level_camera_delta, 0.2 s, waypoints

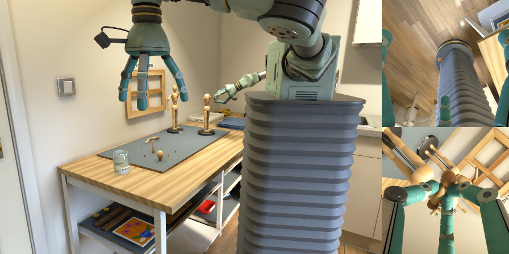R 163 211 1606, -84 51 18, -52 -86 1, 9, tips 0 -19 146, 9 6 143, -5 6 144. L -88 68 529, 0 100 -1, -86 1 52, 142, tips 0 82 147, 71 -41 147, -71 -41 147. Base. Camera 475, 0 24 97, 100 0 0

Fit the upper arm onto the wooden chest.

R505480520503512516491t500507497i499498499m504495497 L499500500 B500500500
